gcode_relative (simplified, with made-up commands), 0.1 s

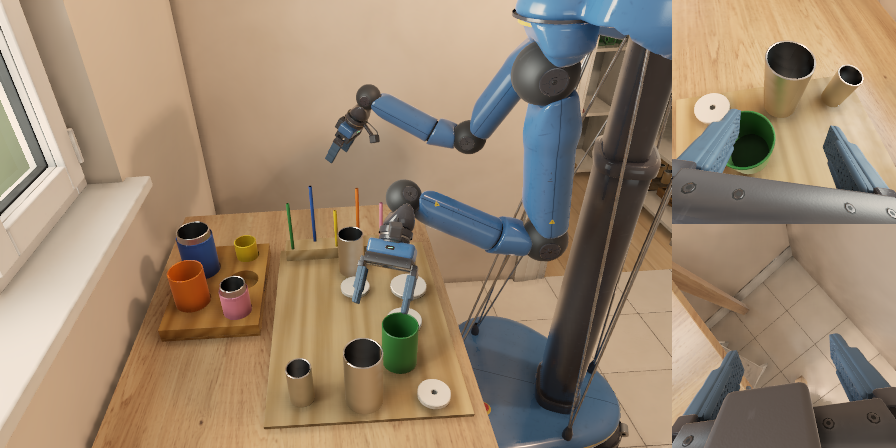R 659 -215 884, 49 0 -87, -12 -99 -6, 94. L 310 456 909, 0 76 -65, 100 0 0, 88. Base. Camera 95 1162 1587, 33 -77 -55, -93 -36 -5

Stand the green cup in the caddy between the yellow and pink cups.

T2 G91 G1 X-10.0 Y0.1 Z0.3 A0.5 B0.0 C2.0 S88.5
